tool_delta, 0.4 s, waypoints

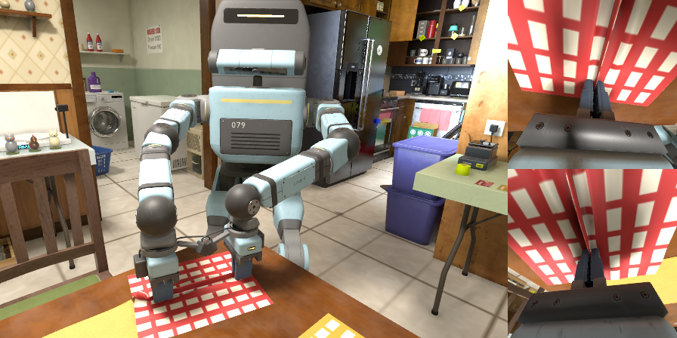R -178 439 538, 0 100 0, 44 0 -90, 2. L -18 439 616, 0 100 0, -44 0 90, 4. Camera 1192, 1 30 95, 100 -2 0

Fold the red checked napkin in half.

R500500498500500500501 L500500498500500500496
